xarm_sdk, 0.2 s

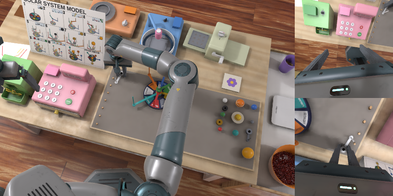R 685 -113 24, 0 1 -100, 12 99 1, 26. L 493 248 304, 0 0 -100, 0 -100 0, 128. Base. Camera 83 -232 1177, 37 -1 -93, -4 -100 -1
right.set_servo_cartesian([685.1, -112.9, 23.8, 179.7, -0.1, 173.1])
right.set_gripper_position(173)
left.set_servo_cartesian([492.6, 248.1, 304.3, -179.9, 0.1, 0.0])
left.set_gripper_position(850)
base.move(0.0, 0.0, 0.0)

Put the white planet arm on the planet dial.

right.set_servo_cartesian([681.9, -117.7, 61.6, 179.7, -0.1, 169.5])
right.set_gripper_position(0)
left.set_servo_cartesian([492.7, 248.2, 304.3, -179.9, 0.0, 0.0])
base.move(-0.1, 0.0, 0.0)
